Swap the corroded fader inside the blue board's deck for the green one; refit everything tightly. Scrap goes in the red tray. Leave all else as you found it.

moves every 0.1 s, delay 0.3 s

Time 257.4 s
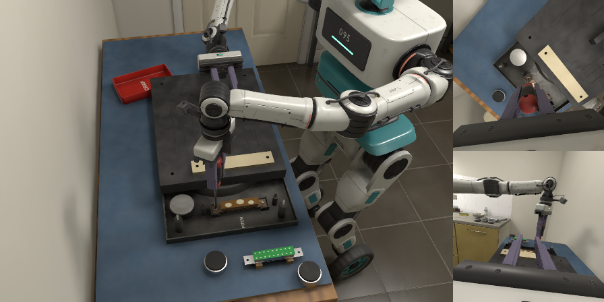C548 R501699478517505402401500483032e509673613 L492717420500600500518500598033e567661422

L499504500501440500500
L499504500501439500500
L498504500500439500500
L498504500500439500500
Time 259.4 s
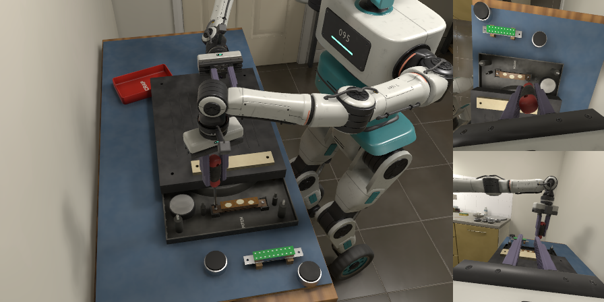C548 R501699478517505402401500483032e509673614 L492716421500600500402500479033e566659423

L500499500500560500500
L501499500500560500500
L501500500500560501500
L501500500500560500500
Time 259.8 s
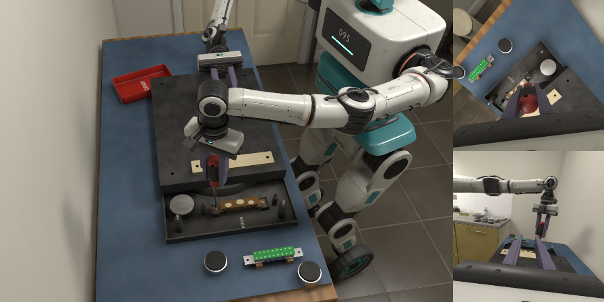C548 R501699478517505402401500483032e509673614 L492716421500600500422500563033e566660424

L500500499500559500500
L500500499500559500500
L501500499500560500500
L501500499500560500500
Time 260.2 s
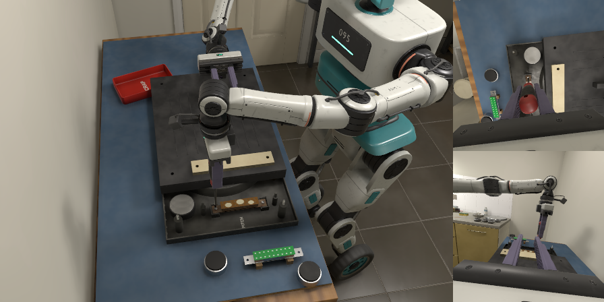C548 R501699478517505402401500483032e509673613 L492716421500600500500500600033e566660423

L500500499500559500500
L499500499500559500500
L499499500500560500500
L500499500500560500500
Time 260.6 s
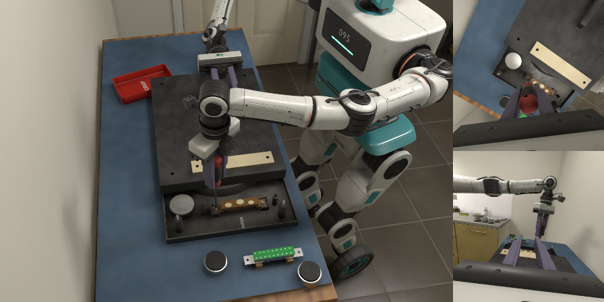C548 R501699478517505402401500483032e509673613 L492716420500600500578500563033e567660423

L500500500500560500500
L500501500500555500500
L500504500500535500500
L500507500
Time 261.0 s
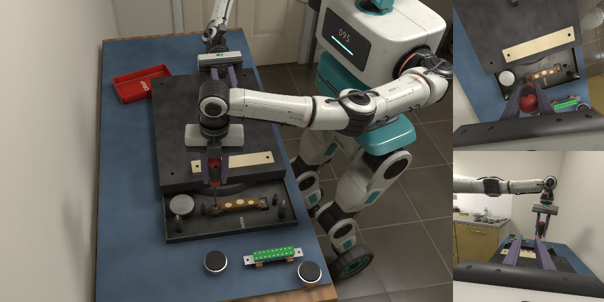C548 R501699478517505402401500483032e509673614 L492716420500600500598500479033e566661423

hold
hold
L499505500500500499500
hold
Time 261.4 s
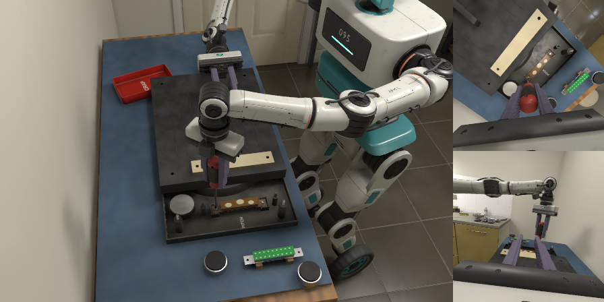C548 R501699478517505402401500483032e509673613 L492717420499600500586500450033e566661422

L500505500
hold
L500505499500495500500
L500505499500475500500
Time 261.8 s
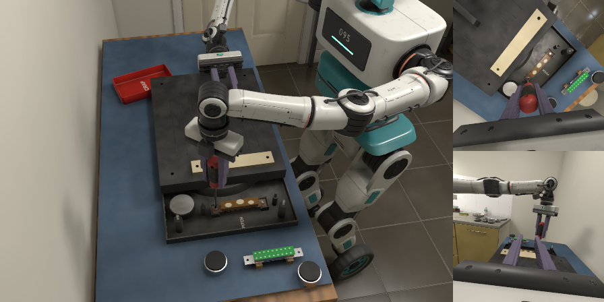C548 R501699478517505402401500483032e509673613 L492717420500600500586500449033e566661423

L500505500500453500500
L501504500500442500500
L501504500500439500500
L500504500501439500500
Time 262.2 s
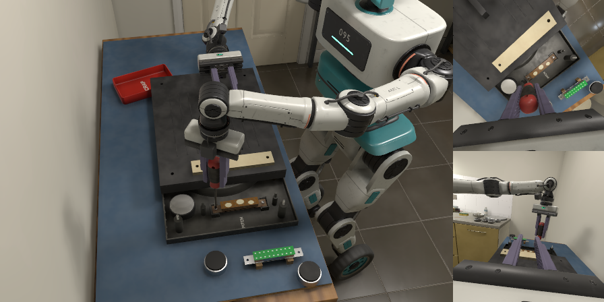C548 R501699478517505402401500483032e509673613 L492717420500600500598500482033e566661423

L500504500501439500500
L500504501500439500500
L500504501500439500500
L500504501501439500500
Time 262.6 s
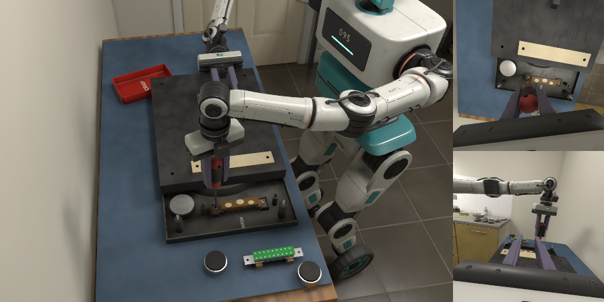C548 R501699478517505402401500483032e509673613 L492717420500600500575500566033e567661422

L499504500501439500500
L499504501501440500500
L499504501500440500500
L499504501500439500500
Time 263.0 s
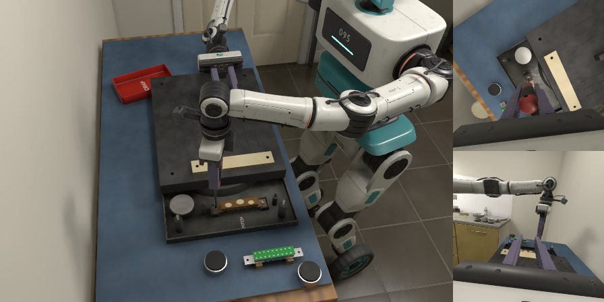C548 R501699478517505402401500483032e509673613 L492717420500600500496500600033e567661422

L498504500500439500500
L498504500500439500500
L499504500500439500500
L499504500500439500500
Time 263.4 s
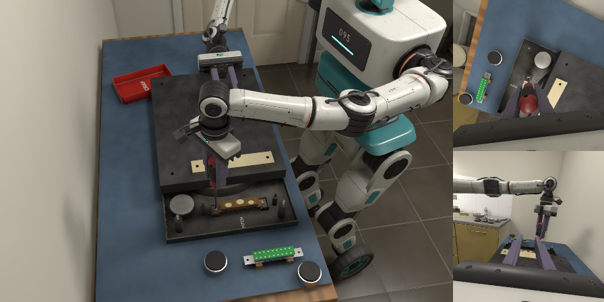C548 R501699478517505402401500483032e509673613 L492717421500600500420500560033e566661423

L499504499500439500500e500497501
L499504499500439500500
L499504499500440500500
L499504499500440500500
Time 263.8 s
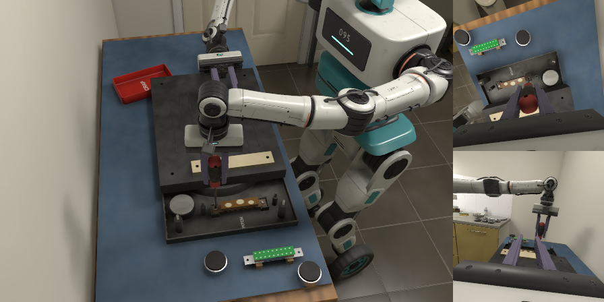C548 R501699478517505402401500483032e509673613 L492717421500600500403500475033e566660424

L499503499500443500500
L499500499500464500500
L499496500500490500500
L500496500500521500500
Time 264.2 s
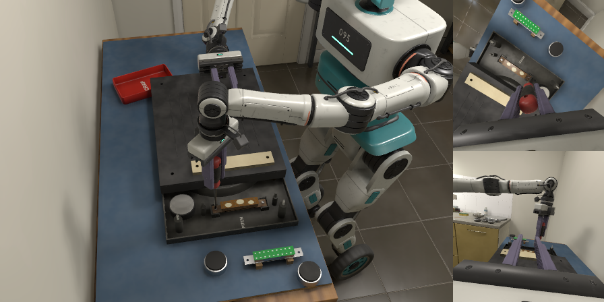C548 R501699478517505402401500483032e509673613 L492717420500600500457500410033e566659424

L500497501500546501500
L500499501500557500500
L500500500500560500500
L500500501500560500500
